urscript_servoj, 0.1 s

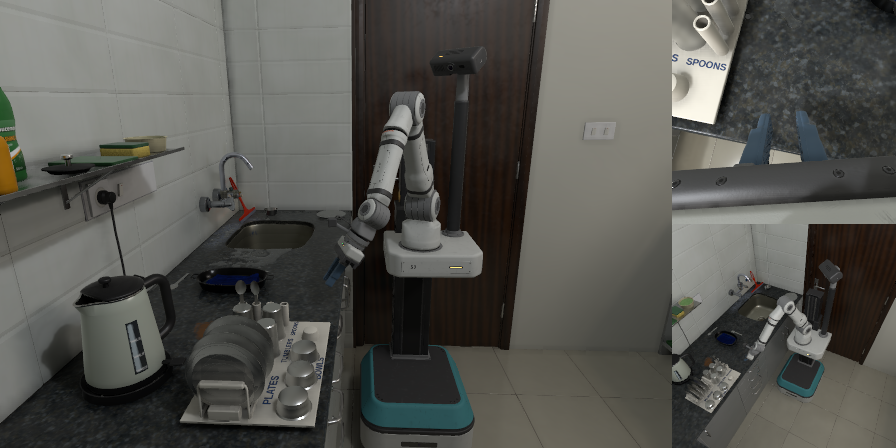R joints 25 25 119 -67 29 108, 502 -315 930, 14 -56 -82, -97 -26 1, 24. Torso joints 468. Base. Camera 1587 -224 1419, -96 -6 -29, -6 100 -2
servoj([0.4342, 0.4277, 2.0736, -1.1614, 0.5105, 1.8847])
rq_move(199)
set_torso([0.468])
set_base([0.000, 0.000, 0.0000])

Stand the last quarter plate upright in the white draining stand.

servoj([0.5248, 0.3342, 2.2008, -1.0884, 0.4773, 1.8064])
